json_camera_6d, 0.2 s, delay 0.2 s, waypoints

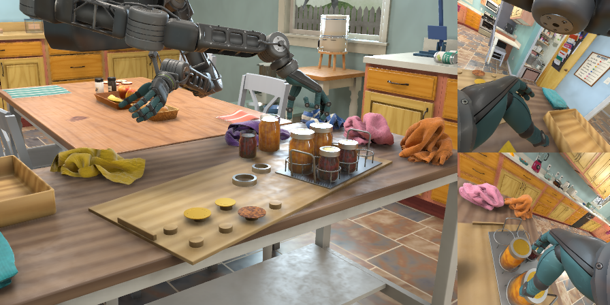R 226 -109 1434, 0 95 30, 100 1 -1, 80, tips 15 -1 124, 24 94 126, 6 94 126, -10 40 66. L -271 -122 1331, -78 55 -29, -48 -25 84, 86, tips 15 4 124, 21 -97 126, 4 -97 126, -12 -98 122. Base. Camera 496, 1 -95 -30
{"right": {"position": [0.226, -0.109, 1.434], "rotation": [0.013, -0.298, 0.954, 1.000, 0.007, -0.012], "gripper": 0.080, "thumb": [0.015, -0.001, 0.124], "index": [0.024, 0.094, 0.126], "middle": [0.006, 0.094, 0.126], "ring": [-0.010, 0.040, 0.066]}, "left": {"position": [-0.271, -0.122, 1.331], "rotation": [-0.390, -0.796, -0.463, -0.482, -0.252, 0.839], "gripper": 0.086, "thumb": [0.015, 0.004, 0.124], "index": [0.021, -0.097, 0.126], "middle": [0.004, -0.097, 0.126], "ring": [-0.012, -0.098, 0.122]}, "base": [0.000, 0.000, 0.000]}

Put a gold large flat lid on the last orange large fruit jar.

{"right": {"position": [0.226, -0.110, 1.435], "rotation": [0.006, -0.298, 0.955, 1.000, 0.008, -0.004], "gripper": 0.080, "thumb": [0.015, -0.002, 0.125], "index": [0.024, 0.095, 0.125], "middle": [0.006, 0.095, 0.126], "ring": [-0.010, 0.041, 0.065]}, "left": {"position": [-0.271, -0.122, 1.331], "rotation": [-0.388, -0.798, -0.462, -0.488, -0.247, 0.837], "gripper": 0.087, "thumb": [0.015, 0.004, 0.124], "index": [0.022, -0.098, 0.126], "middle": [0.004, -0.098, 0.125], "ring": [-0.012, -0.098, 0.121]}, "base": [0.000, 0.000, 0.174]}
